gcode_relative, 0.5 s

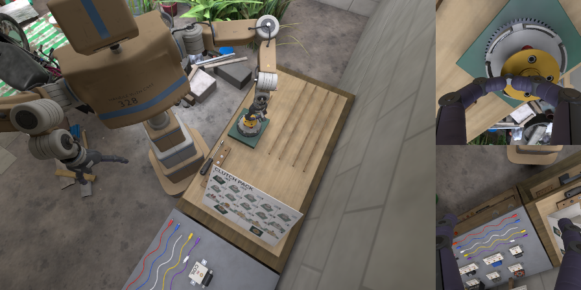R 340 -227 1274, 0 0 -100, 0 100 0, 126, tips 0 -74 146, 0 74 147. L 298 455 956, -1 0 -100, -21 -98 0, 4, tips 0 11 131, 0 -10 132. Base. Camera 715 34 1961, -35 16 -92, 49 87 -4

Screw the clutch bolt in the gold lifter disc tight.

T2 G91 G1 X0.0 Y0.0 Z0.0 A0.0 B0.0 C0.0 S22.3
T2 M100 (thumb) 0.0 25.8 11.0
T2 M100 (index) 0.0 -37.6 17.9
